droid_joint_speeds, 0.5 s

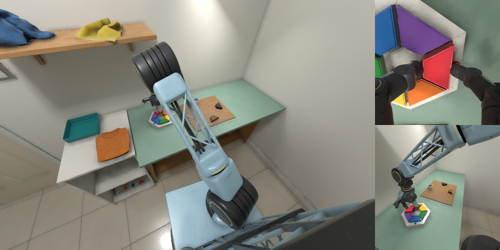R joints -26 44 -20 86 17 51 -6, 806 172 47, 4 0 -100, 99 11 4, 37, tips 0 -32 176, 30 99 175, 0 29 178, -30 99 175. Torso joints 353. Camera 15 180 742, 63 -20 -75, -30 -95 0

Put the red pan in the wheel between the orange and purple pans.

[0.00, 0.00, 0.00, 0.00, 0.00, 0.00, 0.00, 0.73, 0.000, -0.026, 0.006, 0.000, 0.000, 0.000, 0.000, 0.036, 0.010, 0.000, 0.000, 0.000, 0.000]
